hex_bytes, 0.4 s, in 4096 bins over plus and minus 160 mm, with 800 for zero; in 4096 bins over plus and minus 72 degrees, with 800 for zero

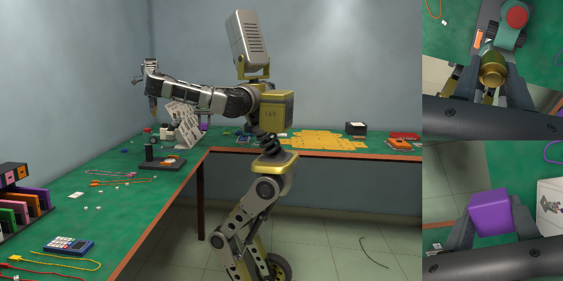R -44 390 1758, 0 100 0, -99 0 13, 41. L -281 243 1495, 0 100 0, 13 0 99, 30. Base. Camera 540, 0 26 97, 100 1 0

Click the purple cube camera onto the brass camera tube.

800800800800800800B766059068B87FB82778DFEE8048007FF
